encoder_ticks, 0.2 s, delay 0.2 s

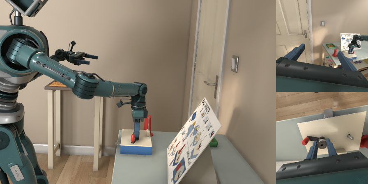R joints 64 38 -75 72 -108 83 -135, 543 -260 876, 0 0 -100, 22 98 0, 29. L joints -16 35 35 132 -88 49 -43, 421 307 1146, 83 -55 -7, -55 -81 -17, 110. Torso joints 461. Base. Camera 118 -1557 1363, 30 93 -21, 95 -30 5
2781,2478,1192,2864,815,2988,514,29,1863,2450,2446,3547,1046,2609,1557,110,461,0,0,2048

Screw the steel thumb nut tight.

2758,2471,1233,2864,785,3009,1069,16,1863,2450,2446,3547,1047,2609,1557,110,461,0,0,2048
